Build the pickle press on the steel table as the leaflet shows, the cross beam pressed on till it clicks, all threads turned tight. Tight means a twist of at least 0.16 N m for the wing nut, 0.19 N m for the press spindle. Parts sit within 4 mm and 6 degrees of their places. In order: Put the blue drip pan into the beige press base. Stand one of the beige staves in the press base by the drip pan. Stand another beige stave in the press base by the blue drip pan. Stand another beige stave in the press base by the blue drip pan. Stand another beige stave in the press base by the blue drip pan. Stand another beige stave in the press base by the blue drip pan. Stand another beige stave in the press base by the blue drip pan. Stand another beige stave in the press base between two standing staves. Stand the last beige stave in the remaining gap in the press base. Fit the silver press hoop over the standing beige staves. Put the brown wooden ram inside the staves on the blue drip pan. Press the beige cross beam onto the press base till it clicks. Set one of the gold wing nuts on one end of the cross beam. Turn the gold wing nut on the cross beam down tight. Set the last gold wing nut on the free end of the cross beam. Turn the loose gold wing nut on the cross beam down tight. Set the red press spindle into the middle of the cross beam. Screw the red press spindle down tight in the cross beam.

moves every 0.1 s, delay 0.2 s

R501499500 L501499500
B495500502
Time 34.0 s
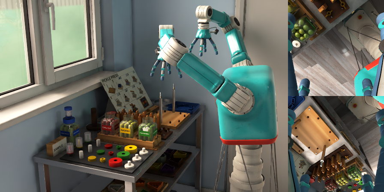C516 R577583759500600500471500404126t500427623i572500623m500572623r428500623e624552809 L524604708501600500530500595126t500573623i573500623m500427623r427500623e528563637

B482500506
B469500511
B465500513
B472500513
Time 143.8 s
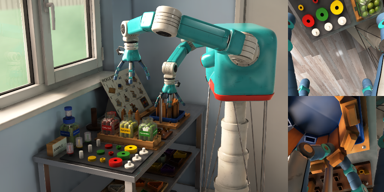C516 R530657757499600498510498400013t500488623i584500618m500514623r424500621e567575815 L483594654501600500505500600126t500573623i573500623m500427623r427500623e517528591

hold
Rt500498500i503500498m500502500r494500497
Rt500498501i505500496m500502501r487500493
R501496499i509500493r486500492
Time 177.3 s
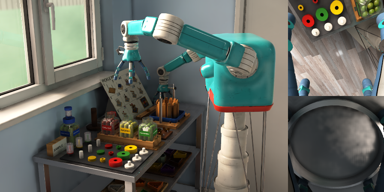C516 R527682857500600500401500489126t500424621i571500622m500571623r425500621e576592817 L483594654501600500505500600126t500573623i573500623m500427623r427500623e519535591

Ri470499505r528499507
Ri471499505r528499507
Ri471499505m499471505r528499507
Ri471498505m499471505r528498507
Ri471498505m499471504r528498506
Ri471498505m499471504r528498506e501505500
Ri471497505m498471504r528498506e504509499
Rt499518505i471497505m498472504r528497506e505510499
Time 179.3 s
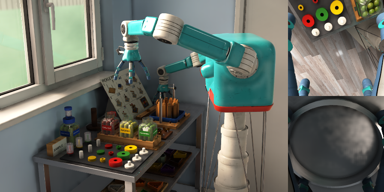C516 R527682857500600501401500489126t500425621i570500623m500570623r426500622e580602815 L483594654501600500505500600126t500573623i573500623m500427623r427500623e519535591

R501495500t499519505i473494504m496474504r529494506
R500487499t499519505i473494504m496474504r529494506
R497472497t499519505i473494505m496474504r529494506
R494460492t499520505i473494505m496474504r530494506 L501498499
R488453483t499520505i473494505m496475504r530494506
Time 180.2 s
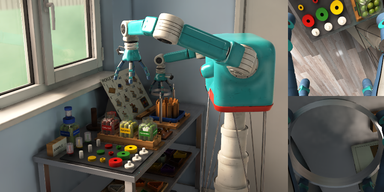C516 R519657845500600501401500489126t500425621i571500622m500570623r426500622e586588820 L483594654501600500505500600126t500573623i573500623m500427623r427500623e519535591

R482476447t499520505i474493505m496476504r530493506
R487480444t499520505i474493505m496476504r530493506
R493482442t499519505i474493505m496476504r530493506e495495500
R501483441t499519506i474493505m496476505r530493506
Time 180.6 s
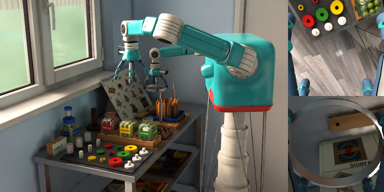C516 R511646822500600501401500489126t500425621i571500622m500570623r426500622e584585820 L483594654501600500505500600126t500573623i573500623m500427623r427500623e519535591

R508483442t499520506i474493505m495477505r530493506
R515485442t499521506i475492505m495477505r530492506
R521489444t499521505i475492505m495477505r530492506
R527495446t499520505i475492505m495477505r530492506
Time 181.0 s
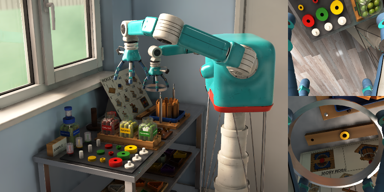C516 R514640796500600501401500489126t500425622i571500622m500570623r426500622e583584820 L483594654501600500505500600126t500573623i573500623m500427623r427500623e519535591

R530501449499501501500t499520505i475492505m495477505r531492506
R528512460t499519505i475492505m495477505r531492506
R522519472t499520505i475492505m495477505r530492506
R512519485t499520505i475492505m495478505r530492506
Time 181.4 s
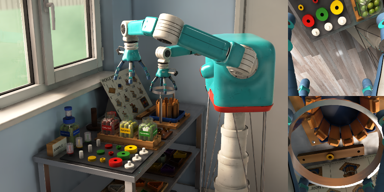C516 R526641775499600501401499489126t500425622i571500622m500571623r426500622e584587820 L483594654501600500505500600126t500573623i573500623m500427623r427500623e519535591

R505514494t499520505i475492505m495478505r530492506
R502506498t498520505i475492505m495478505r530492506
Rt498520505i475492505m495478505r530492506
Rt498520505i475491505m495478505r530491506
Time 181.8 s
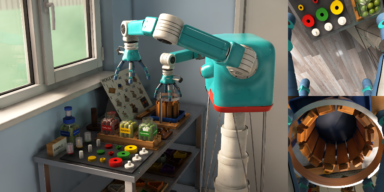C516 R529648771499600500401499489126t500425622i571500622m500571623r426500622e584591819 L483594654501600500505500600126t500573623i573500623m500427623r427500623e519535591

Rt498520505i476491505m495478505r530491506
Rt498520505i476491505m495479504r530491506
Rt498520505i476491505m495479504r531491506
R500501500500500499500t498521505i476491505m495479504r531491506
R498506500501499498500t498520505i476491505m495479505r530491506
R498508499t498520505i476491505m495479505r530491506
R500506499t498520505i476491505m495479505r530491506
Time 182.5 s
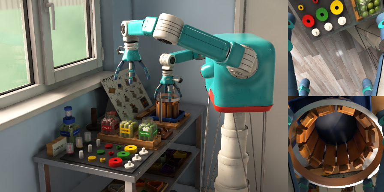C516 R529649771501600501401501489126t500426622i571500622m500571623r426500622e583592819 L483594654501600500505500600126t500573623i573500623m500427623r427500623e519535591

R501506500t498521505i476491505m494479505r531491506
R501507500t498521505i476491505m494479505r531491506
R501505500t498521505i476491505m494480505r530491506
Rt498520505i476491505m494480505r530490506
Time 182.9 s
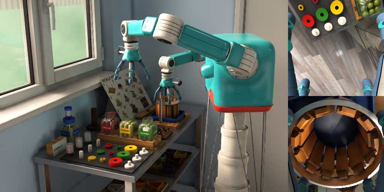C516 R528653771501600501401501489126t500426622i571500622m500571623r426500622e583595818 L483594654501600500505500600126t500573623i573500623m500427623r427500623e519535591

Rt498520505i476491505m494480505r531490506
Rt498520505i476491505m494480505r531490506
Rt498520505i477493505m497481504r530492506
Rt499509503i489497503m497491503r514497504
Rt500499500i500500501m500501500r499500500
Rt500498500i501500500m500502500r498500500
Rt500498499i502500500m500502499r498500499
Rt500497498i503500499m500503499r498500499
Rt500494496i508500496m500507496r494500496
Rt500496497r495500497
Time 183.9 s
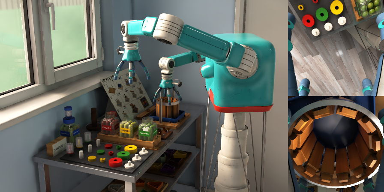C516 R528653771501600501401501489126t500422620i575500622m500575622r423500621e583595818 L483594654501600500505500600126t500573623i573500623m500427623r427500623e519535591

R500499500t500499499i504500497r497500498
Ri501500499m500502499
Rr501500501
R501494500
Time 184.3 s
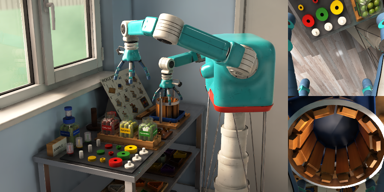C516 R528654771501600501401501489126t500419618i580500618m500581618r419500618e583595818 L483594654501600500505500600126t500573623i573500623m500427623r427500623e519535591

R501486500t500501501
R500473499t500510505i492500505m500491505r509500505
R499460499t500512505i489500505m500488505r514500505
R493451497501500501500t500510503i489500504m500488504r514500503
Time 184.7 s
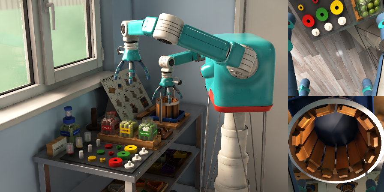C516 R528648771501600501401501489126t500422620i579500619m500579619r421500620e582592819 L483594654501600500505500600126t500573623i573500623m500427623r427500623e519535591

R486448495502499503500t500506501i489500502m500490502r510500501
R474454491503496505500i487500500m500487500r512500500
R462466486505494507500t500502500i488500500m500488500r512500500e460489488
R452483483506493509500t500505500i489500500m500489500r511500500e456488484
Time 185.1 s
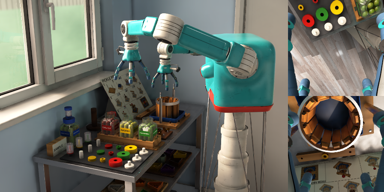C516 R522627769497600504401497486117t500433623i564500624m500564624r437500623e574585818 L483594654501600500505500600126t500573623i573500623m500427623r427500623e519535591

R449499482506492510500t500510500i489500500m500489500r511500500e460500481
R449511482506492510500t500510500i489500500m500488500r512500500e464514478
R449517483506492511500t500510500i489500500m500489500r512500500
R449520483506492511500t500509500i488500500m500488500r512500500
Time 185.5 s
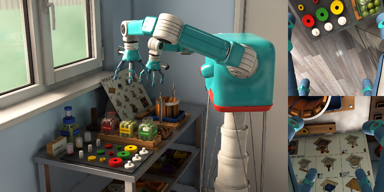C516 R500625762482598512404486474093t500442623i550500623m500549623r452500623e556585810 L483594654501600500505500600126t500573623i573500623m500427623r427500623e519535591

R450520482505492511500t500509500i489500500m500490500r505500500
R451520483504492512500t500509500i495500500m500495500r505500500
R450520483504492512500t500509500i496500500m500496500
R450520483504492512500t500511500r503500500
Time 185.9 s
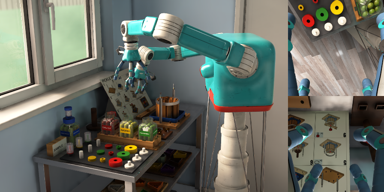C516 R476634754465592516412473461071t500454623i538500623m500538623r461500623e544592799 L483594654501600500505500600126t500573623i573500623m500427623r427500623e519535591

R451521483504492512500t500502500i493500499m500493499r507500499
R451521484504492512500t500508498i485500496m500485496r515500496
R451520484503492512500t500504499i496500499m500497499r504500499
R455518485502492511500t500502500i505500501m500505501r495500501
